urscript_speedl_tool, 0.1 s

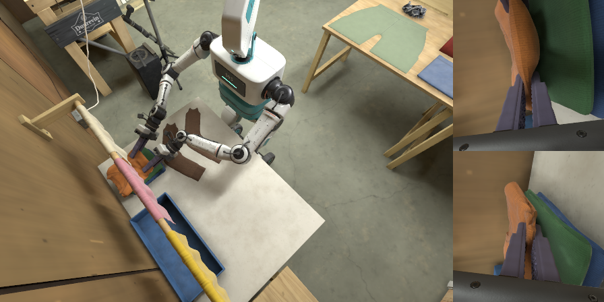R -524 1083 483, -54 38 -75, 27 92 27, 8. L -446 1082 404, -77 37 -51, 28 93 25, 9. Base. Camera 1152, -3 91 42, 100 4 0

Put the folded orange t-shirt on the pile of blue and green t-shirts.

speedl(in_tool([-0.005, 0.053, -0.054, -0.13, -0.03, -0.02]), a=5) # right
rq_move(247) # right
speedl(in_tool([0.013, 0.054, -0.056, -0.11, 0.00, -0.01]), a=5) # left
rq_move(244) # left
set_base([0.000, 0.000, 0.00])
